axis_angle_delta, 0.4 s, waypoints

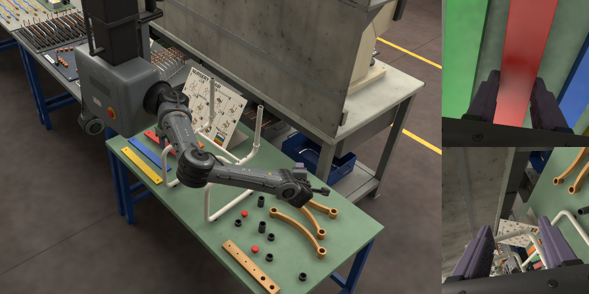R 283 -648 438, 75 50 -43, -29 -34 -90, 56. L 320 165 37, 1 0 -100, -100 -2 -1, 40. Base. Camera -780 -1253 1593, 55 52 -66, 71 -71 3

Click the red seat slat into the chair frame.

right position: 0.0 0.0 0.0
left position: 6.4 4.4 13.1; rotation: 0.33 -0.92 0.23 12.5; gripper: 3.0
base: 0.0 0.0 0.0
